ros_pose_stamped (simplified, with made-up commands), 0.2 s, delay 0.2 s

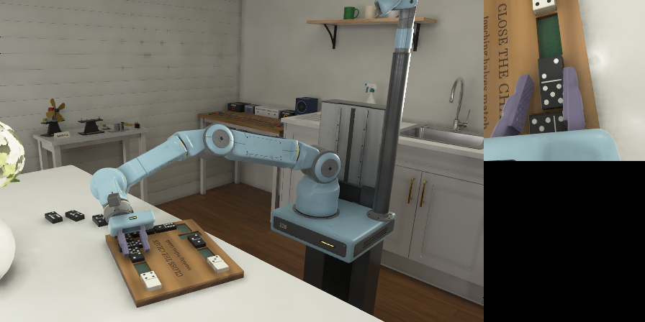R 789 -28 34, 23 79 -56, 96 -29 -1, 36. Base. Camera 1201 719 488, -69 -67 -27, -70 72 3
pose: {position: {x: 0.7894, y: -0.0281, z: 0.0337}, orientation: {x: -0.710, y: -0.527, z: -0.373, w: 0.281}}
gripper: {position: 0.0356}
base: {forward: 0.0000, left: 0.0000, turn_left: 0.000}

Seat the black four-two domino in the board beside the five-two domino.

pose: {position: {x: 0.7896, y: -0.0289, z: 0.0485}, orientation: {x: -0.712, y: -0.524, z: -0.374, w: 0.280}}
gripper: {position: 0.0686}
